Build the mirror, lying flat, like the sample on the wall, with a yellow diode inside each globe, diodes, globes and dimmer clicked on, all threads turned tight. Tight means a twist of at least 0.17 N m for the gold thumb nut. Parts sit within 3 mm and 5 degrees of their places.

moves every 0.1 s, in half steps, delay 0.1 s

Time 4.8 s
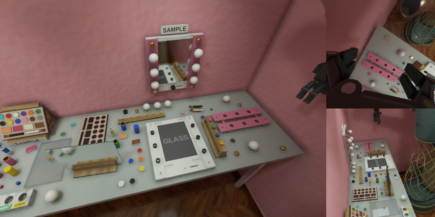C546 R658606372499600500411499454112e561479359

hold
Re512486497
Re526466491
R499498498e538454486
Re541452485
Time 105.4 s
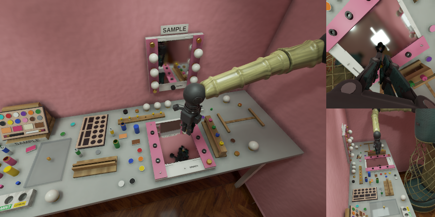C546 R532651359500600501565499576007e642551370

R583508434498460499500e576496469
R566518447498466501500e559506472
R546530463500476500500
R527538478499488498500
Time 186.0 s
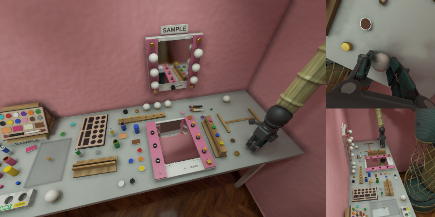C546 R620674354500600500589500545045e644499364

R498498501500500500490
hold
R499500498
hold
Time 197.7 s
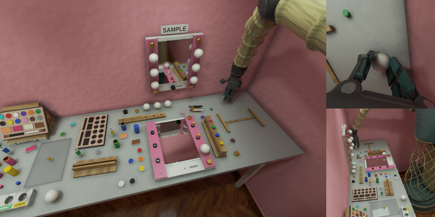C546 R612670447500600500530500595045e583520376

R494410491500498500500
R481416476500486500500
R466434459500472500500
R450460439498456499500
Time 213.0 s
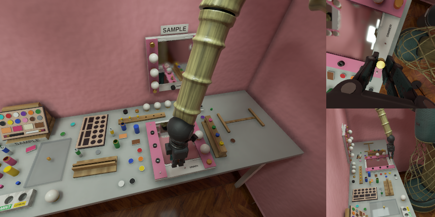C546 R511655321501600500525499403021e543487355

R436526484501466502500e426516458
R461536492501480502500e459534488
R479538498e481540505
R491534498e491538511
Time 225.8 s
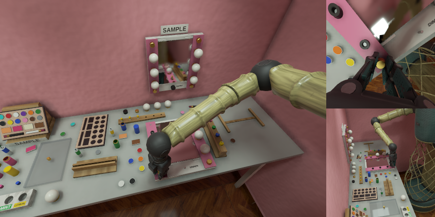C546 R496671317500600500573500431021e598580371

R501500496500500500515
hold
hold
R499500498
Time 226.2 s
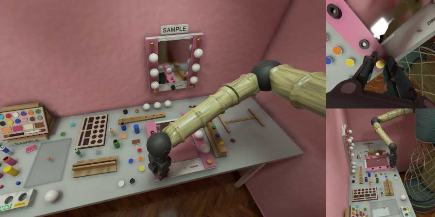C546 R496671317500600500572500431036e598580371

R498500501500492500500
R498500501500456500500
R500500500500416500500e480464512
R499500498500396500500
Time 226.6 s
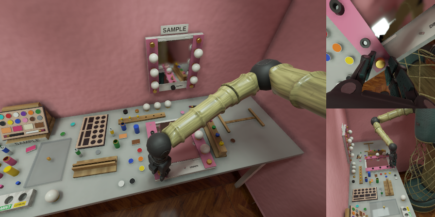C546 R496671317500600500581500441036e597578372

R499498498500394500500
R500498500500392500500
R500500500498392499500e472452510
R498500501498394499500
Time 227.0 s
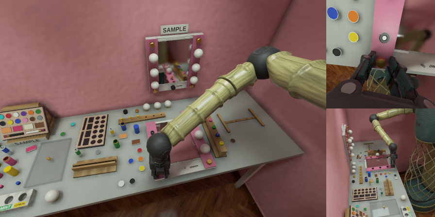C546 R496671316500600501599500516036e591567374

R500498500500394500500
R500498500501392502500
R500498500500392500500e468450505
R500498500500394500500
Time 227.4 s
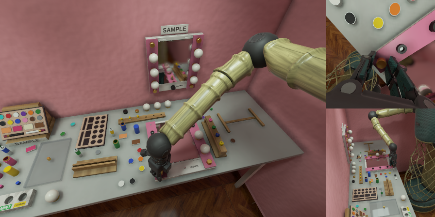C546 R496671316500600500557500582036e584556376

R500500500500394500500
R500500500500394500500e462450498
R498498501499394498500
R500498500499394498500e461454494
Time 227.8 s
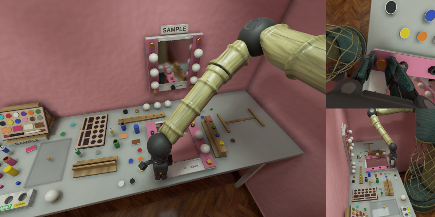C546 R496671316499600501480499598036e576546376

R500498500500392500500
R500500500498392501500
R498500501500394500500
R498498501500394500500e455450485
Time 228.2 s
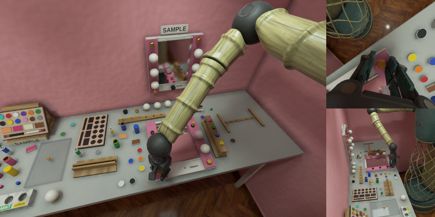C546 R496671317500600500415500553036e567535374

R500498500500394500500
R502498499500394500500e453454480
R500498500500394500500
R498500501500392500500e448450475
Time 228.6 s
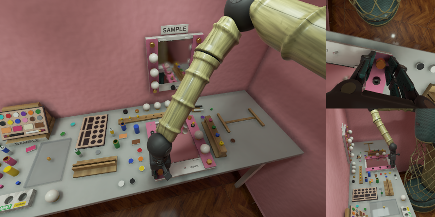C546 R496671317499600500403499477036e557524371

R498498501500394500500
R499500498499394498500e441454466
R499500498500394500500
R500498500500392500500
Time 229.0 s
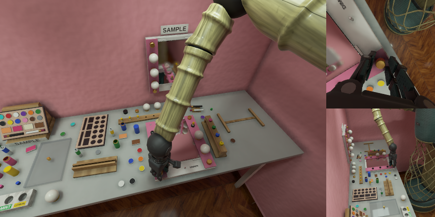C546 R496671317500600500449499414036e545514364

R500498500502400499500e438456455
R500498500502438499500
R502500499500478500500
hold
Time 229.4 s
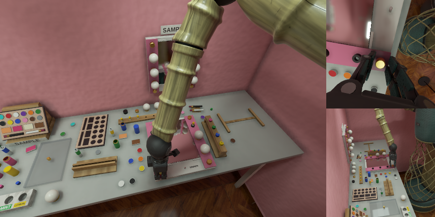C546 R496671316500600500513500401036e533506356

R500500500500500500464
hold
hold
hold
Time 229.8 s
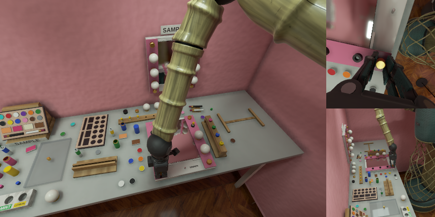C546 R496671317500600500515500401022e533506356

R500500500500508500500
R499500498500546500500
R499500498500586500500
R499500498500604500500e567544548
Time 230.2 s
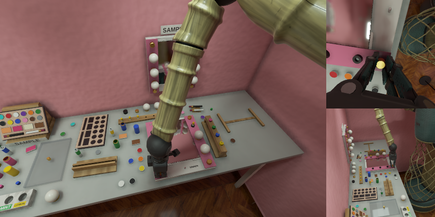C546 R496671317500600500501500400021e535507358

R499500498498606501500
R499500498498608501500
R499500498500608500500e564550536
R499500498500608500500
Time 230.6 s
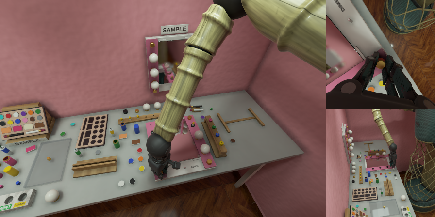C546 R496671317500600500430500429021e548517366

R499500498501608502500
R499500498501606502500e556552524
R499500498501606502500
R501500498499608502500
